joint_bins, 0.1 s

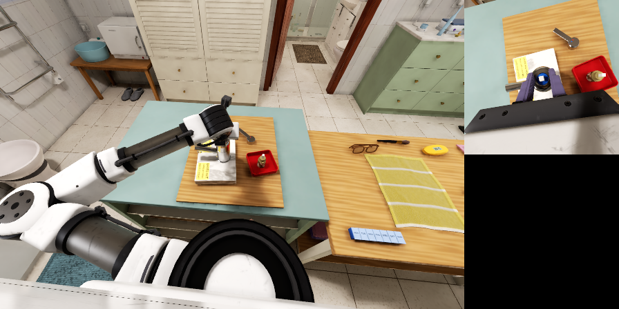R joints -83 89 83 140 -63 -79 116, 670 81 175, 59 5 -81, 8 -100 0, 29. Torso joints 640. Camera 241 6 625, 61 6 -79, 9 -100 0

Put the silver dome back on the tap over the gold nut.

128 130 124 128 124 127 128 68 128
